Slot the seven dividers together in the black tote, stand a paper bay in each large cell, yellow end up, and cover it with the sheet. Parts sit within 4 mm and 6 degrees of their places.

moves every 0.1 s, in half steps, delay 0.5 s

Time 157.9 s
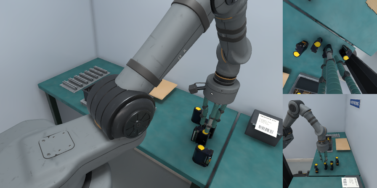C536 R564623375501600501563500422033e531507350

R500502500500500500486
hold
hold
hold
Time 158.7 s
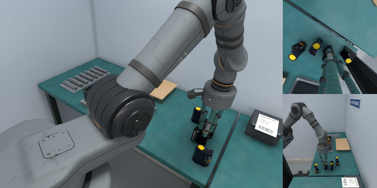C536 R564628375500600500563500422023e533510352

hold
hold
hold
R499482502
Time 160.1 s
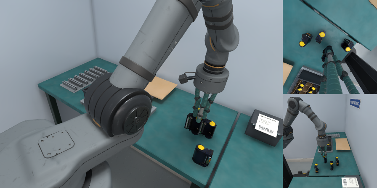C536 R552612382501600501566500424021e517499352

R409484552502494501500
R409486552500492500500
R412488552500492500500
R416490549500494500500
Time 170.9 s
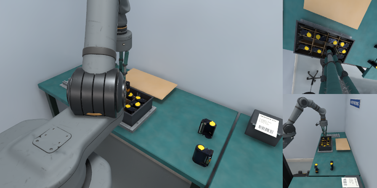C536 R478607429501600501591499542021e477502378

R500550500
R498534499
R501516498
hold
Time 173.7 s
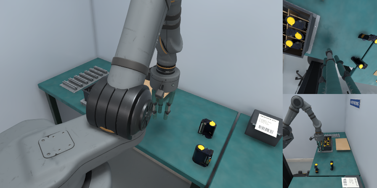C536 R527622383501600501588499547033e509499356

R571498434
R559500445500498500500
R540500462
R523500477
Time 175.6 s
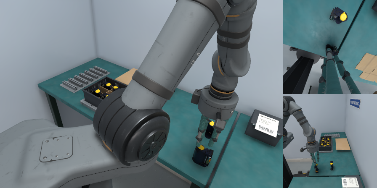C536 R555621356501600501587499550033e529499335

hold
R500502500
R500502500500500500486
hold
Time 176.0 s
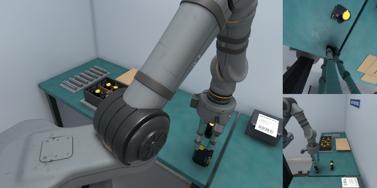C536 R555627356500600500586500551033e532503338

hold
hold
hold
R500502500500500500496
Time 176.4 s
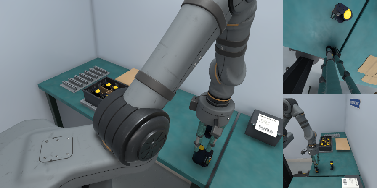C536 R555628356501600500586499551033e532503338

hold
hold
hold
hold
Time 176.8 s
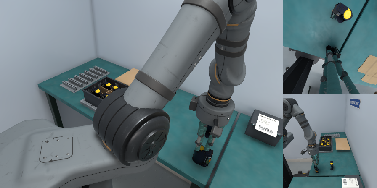C536 R555628356501600500586499551021e532503338

R499482502
R497458505
R482436517
R463424533500502500500
R446432548499502502500
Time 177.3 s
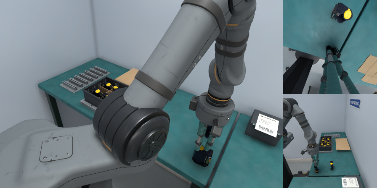C536 R555628356501600500586499551021e532503338

R435448557499502502500
R430464564
R426474566499502502500
R422482568
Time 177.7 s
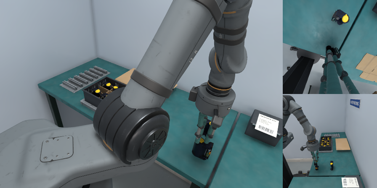C536 R551615360501600501587499550021e523496335

R422486568500502500500
R422492568500502500500
R422494568
R422496568501502503500
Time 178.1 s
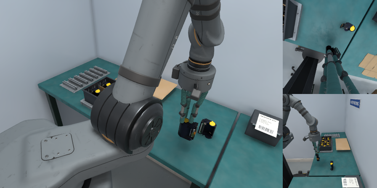C536 R536606373501600500587499549021e511492340

R422496568502502501500
R422496568502502501500
R422494568500502500500
R422494568500502500500
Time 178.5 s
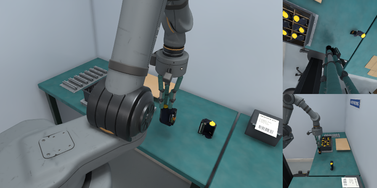C536 R519604388501600499588500548021e501491349

R422496568500502500500
R424496567502502501500
R424496567502502501500
R424496567502502501500
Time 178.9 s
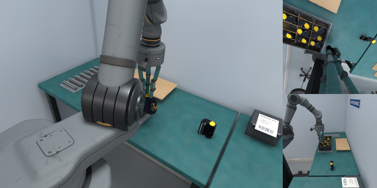C536 R502603402500600499589500546021e492493359

R424496569502502501500
R424496569502502501500
R422498568500502500500
R422498568500502500500
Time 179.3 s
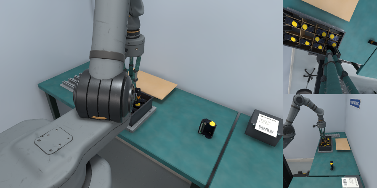C536 R484602419500600499590500544021e482497369

R422500568503502499500
R427504564503502499500
R435508557
R454510544502502501500
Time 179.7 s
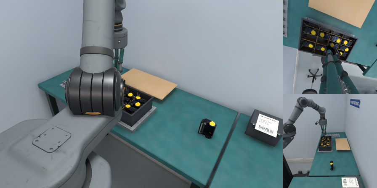C536 R467601434500600498590501543021e471503380

R472512527
R488508511
hold
hold
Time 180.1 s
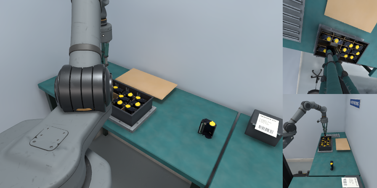C536 R452602447500600498591501541021e460513391

hold
hold
hold
hold
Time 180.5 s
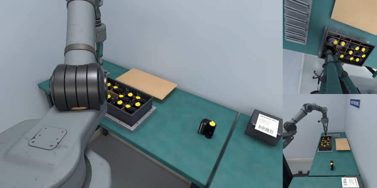C536 R449604449499600499591501541021e457516394

R502518501
R502540501
R502558501
R502566501
R500570500
R500564500
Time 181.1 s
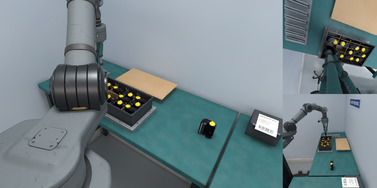C536 R449605449499600499591501541021e457517394

R500550500
R500534500
R500516500
hold
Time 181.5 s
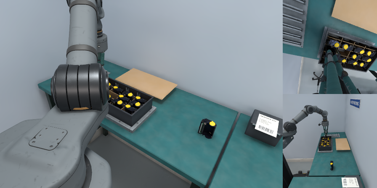C536 R450621450499600499591501541021e458523397

hold
R500502500500500500510
R500502500500500500505
hold
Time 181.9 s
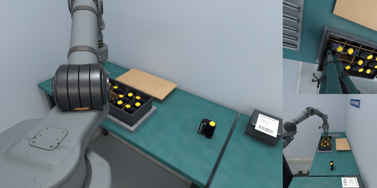C536 R450627450499600499591501541021e457526399

hold
R501502498
R505492496499502502500
R514482493499504502500
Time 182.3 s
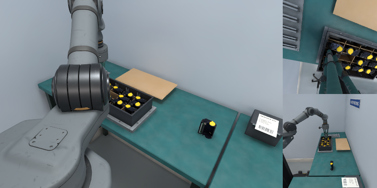C536 R450626450500600500591500541026e457526399

R540478481500510500500
R567482465500516500507
R587488457500522500500
R595492453500524500500
R595496453498524499500
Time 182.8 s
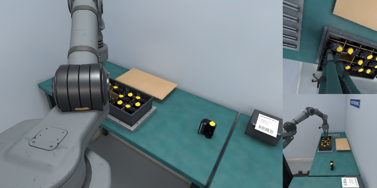C536 R451625449499600499592501540026e459525398

R593496452498524499500
R595498453498524499500
R596498451500522500500
R596500451500522500500
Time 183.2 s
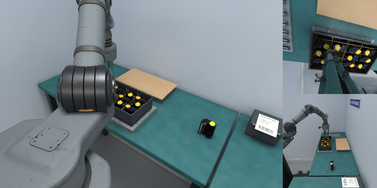C536 R468622440499600500597501526033e470516392

R595498453498524499500
R595498453498524499500
R595500453499524497500
R595500453499524497500
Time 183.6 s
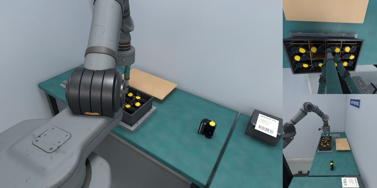C536 R488622430499600500600501508033e484511385

R595500453500522500500
R595500453500522500500
R595500453500524500500
R593498452500524500500
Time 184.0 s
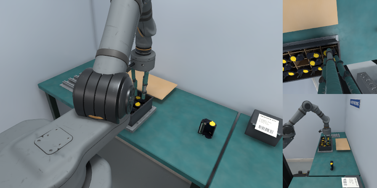C536 R507621421500600500600500493033e497508379

R595498453499524497500
R595500453499524497500
R595500453500524500500
R595500453500522500500
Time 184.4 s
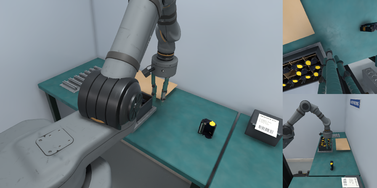C536 R530621409500600500596500473033e510508371

R595500453501522498500
R589500454501522498500
R581500458501520498500
R562500469498516499500
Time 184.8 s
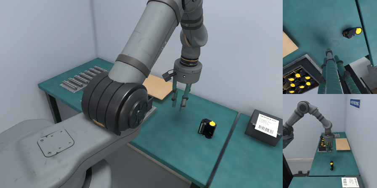C536 R550621399500600500590500456033e522510364

R540500481498510499500
R517500492
R504500498501502498500
hold
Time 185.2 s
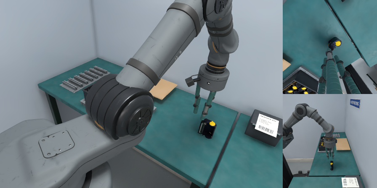C536 R568621390500600501583500444033e533514357

hold
hold
R500500500
hold
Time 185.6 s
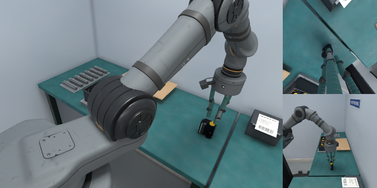C536 R575621386500600500579500438033e536516355

hold
R500514500
R500528500500498500500
R499534502
R502528501
R500514500
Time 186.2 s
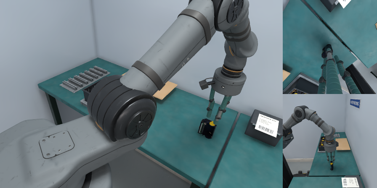C536 R575621386501600501579500438033e536516355

R500504500500500500500
R500502500
R500502500500500500486
hold
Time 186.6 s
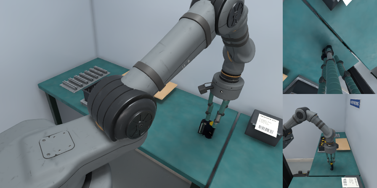C536 R575627386501600501579500439033e538519357

hold
hold
hold
R500502500500500500496
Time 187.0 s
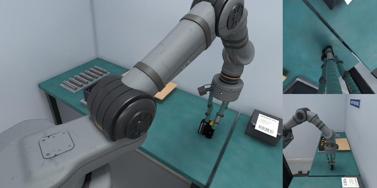C536 R575628387500600501579500439031e538519357

hold
hold
R497478501
R492452504
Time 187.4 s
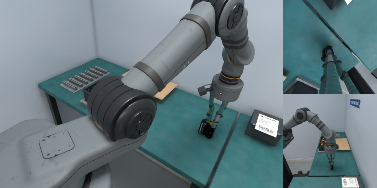C536 R575628386501600501579500439021e538519357

R472430513
R448422523
R426430534
R412448542497498501500
R406464543e442468514
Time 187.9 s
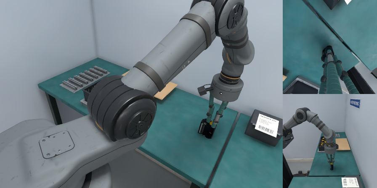C536 R574623387501600501579500439021e536516356

R402474545499498502500e444476515
R403482543
R399488545
R398492547
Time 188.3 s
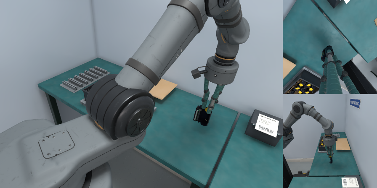C536 R560608393501600501579500439021e523505357

R399494545
R400494544502498501500
R399494545
R399494545
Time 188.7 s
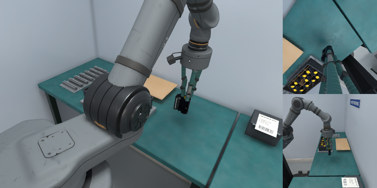C536 R539604403501600501580500440021e511500360

R399494545499498502500
R401494547
R401496547
R400496544
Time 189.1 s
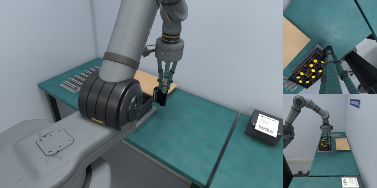C536 R517603413501600502580500440021e498498366

R400498544
R403502543502498501500
R413506540
R437510530
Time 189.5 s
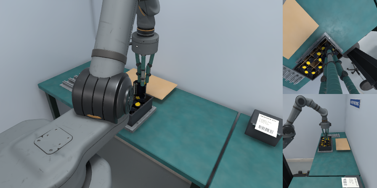C536 R498602422500600501581500441021e485499373

R462512518
R484508509
R496502502
hold
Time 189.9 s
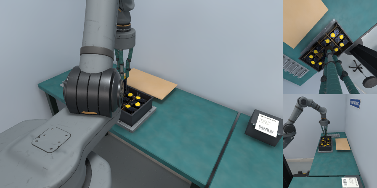C536 R476602431500600501581500441021e473502379

hold
hold
hold
hold
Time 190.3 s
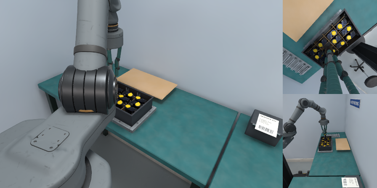C536 R469604435500600501581501442021e470503382

R500518500
R500540500499500497500
R502560501
R500568500
R501570498
R500564500
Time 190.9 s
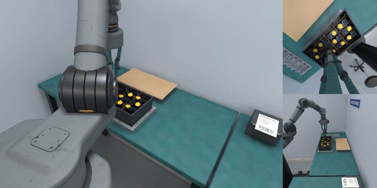C536 R469604435500600502581501442021e470504382

R500550500
R500532500
R501516498
R500504500
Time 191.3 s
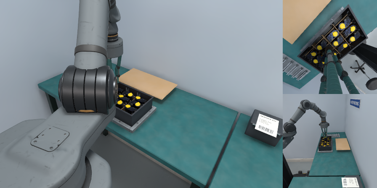C536 R469617435501600501581499442021e469510388

hold
hold
R500502500500500500510
R500502500500500500505
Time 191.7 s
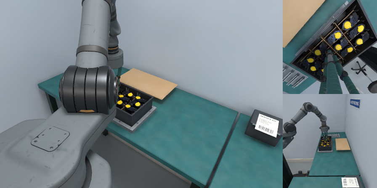C536 R469627435501600501581500442021e470514391

hold
hold
R500492500
R502472501500500500500
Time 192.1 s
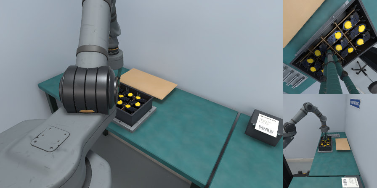C536 R469627435501600501581500442021e470514391

R515452503508502503500
R537442503518506510500
R555450504526508515518
R566470506529510517500
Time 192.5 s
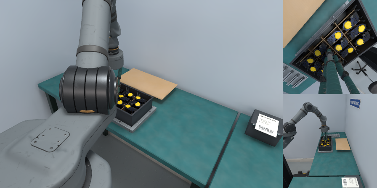C536 R469626435501600501581500442026e470513390

R567486509529510517500
R567494509531510519500
R568500507531510519500
R572504505531510519500
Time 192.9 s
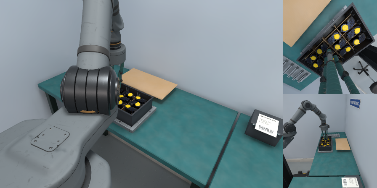C536 R474616435497599511579509440026e477505381

R570506507531510519500
R566506506531510521500
R563506507530508523500e576570431
R565506508533506522500e570574436
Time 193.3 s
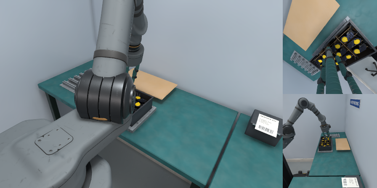C536 R490614437485592536571535439044e494504371

R565506508533506522500e565576450
R567506509532506524500e564576456
R565506508532506524500e563576468
R566508506532506524500e563582475
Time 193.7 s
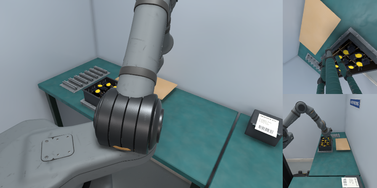C536 R505615438476579556560557444044e512515358

R569512505530506523500e562592479
R569518505529506525500
R567526504529506525500
R565540503529504525500
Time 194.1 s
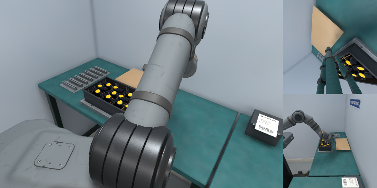C536 R517616439469563571549575455044e525530349

R558556503527504521500
R545572501522502517500
R526570501514502512500
R509554501
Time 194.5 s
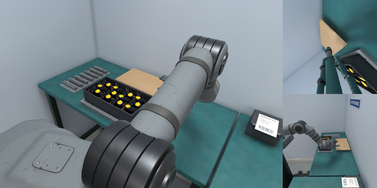C536 R532620440463540584532590471044e538551345

R501530503502502501500
R500514500
hold
hold
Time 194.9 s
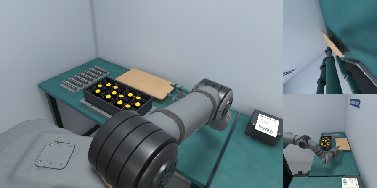C536 R544633440459519589518598487044e545580345

hold
hold
hold
hold
